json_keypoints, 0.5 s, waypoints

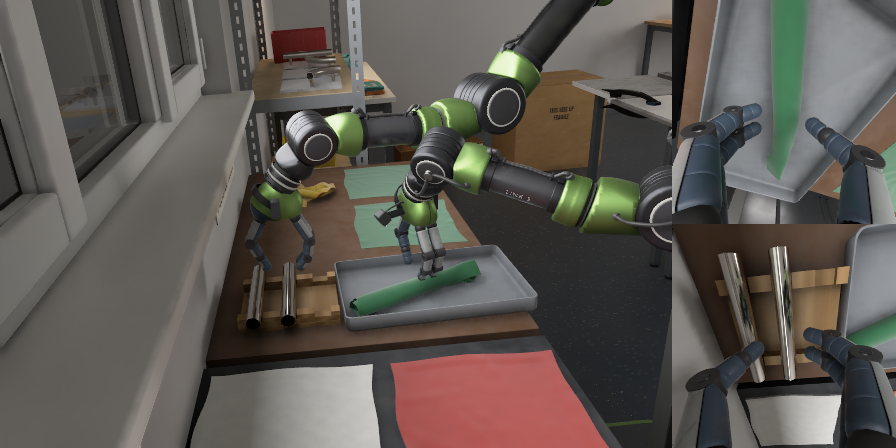R 740 -47 897, 0 0 -100, -100 0 0, 44, tips 0 -31 146, 12 29 147, -12 30 146. L 495 -47 866, 0 0 -100, 36 -93 0, 48, tips 0 33 145, 12 -32 146, -12 -33 146. Base. Camera 673 917 1370, -3 -92 -39, -100 6 -7
{"right": {"points": [740.2, -47.3, 1017.3, 772.1, -47.4, 897.3, 708.2, -47.3, 897.3], "thumb": [0.0, -31.2, 145.5], "index": [11.5, 29.4, 146.6], "middle": [-11.5, 30.0, 146.3]}, "left": {"points": [495.5, -46.3, 986.2, 507.4, -78.5, 866.3, 482.9, -15.2, 866.1], "thumb": [0.0, 32.6, 144.8], "index": [11.5, -32.2, 146.0], "middle": [-11.5, -32.6, 146.3]}, "base": [0.0, 0.0, 0.000]}

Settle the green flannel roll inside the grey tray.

{"right": {"points": [740.2, -48.1, 1016.9, 772.2, -48.1, 896.9, 708.3, -47.7, 896.9], "thumb": [0.0, -31.7, 145.7], "index": [11.5, 30.5, 146.6], "middle": [-11.5, 30.8, 146.3]}, "left": {"points": [495.5, -46.3, 954.2, 508.2, -80.8, 834.3, 482.1, -12.9, 834.1], "thumb": [0.0, 35.5, 145.3], "index": [11.5, -34.0, 145.7], "middle": [-11.5, -33.3, 146.8]}, "base": [0.0, 0.1, 0.000]}
